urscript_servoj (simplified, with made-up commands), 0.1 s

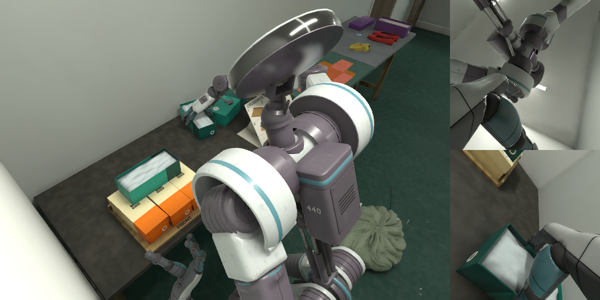R joints 86 56 -77 81 101 -39 -71, 819 -350 73, 35 -10 -93, 28 96 0, 119, tips 21 -14 152, 30 131 153, 6 131 154. L joints -25 14 11 123 4 101 -38, 215 306 305, 56 15 82, 60 61 -52, 119, tips 21 14 152, 30 -130 154, 6 -130 154. Torso joints 458. Base. Camera -184 508 1100, 49 -52 -70, -73 -69 0
right: servoj([1.4986, 0.9804, -1.3521, 1.4093, 1.7647, -0.6743, -1.2373])
right: rq_move(0)
right: set_thumb([0.021, -0.014, 0.152])
right: set_index([0.030, 0.131, 0.153])
right: set_middle([0.006, 0.131, 0.154])
left: servoj([-0.4343, 0.2457, 0.1977, 2.1426, 0.0696, 1.7618, -0.6557])
left: rq_move(0)
left: set_thumb([0.021, 0.014, 0.152])
left: set_index([0.030, -0.130, 0.154])
left: set_middle([0.006, -0.130, 0.154])
set_torso([0.458])
set_base([0.000, 0.000, 0.0000])

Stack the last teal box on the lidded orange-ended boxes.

right: servoj([1.4984, 0.9802, -1.3517, 1.4089, 1.7657, -0.6742, -1.2382])
right: rq_move(2)
right: set_thumb([0.022, -0.009, 0.154])
right: set_middle([0.006, 0.117, 0.155])
left: set_thumb([0.021, 0.013, 0.152])
set_base([0.000, 0.000, -0.0001])
